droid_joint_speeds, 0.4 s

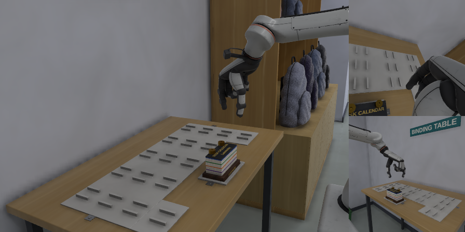R joints -5 -20 116 -48 69 36, 506 -32 218, 0 2 -100, 77 -63 -1, 52, tips 21 16 176, 21 117 178, 8 62 105, -14 57 93, -30 56 84. Torso joints 376. Base. Camera 137 1026 542, 47 -83 -30, -88 -48 -5

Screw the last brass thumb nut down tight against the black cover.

[0.01, 0.00, 0.00, 0.01, 0.00, -0.01, 0.62, 0.000, 0.000, 0.000, 0.000, 0.000, 0.000, 0.000, 0.000, 0.000, 0.000, 0.000, 0.000, 0.000, 0.000, 0.000, 0.000, 0.000, 0.000, 0.000]
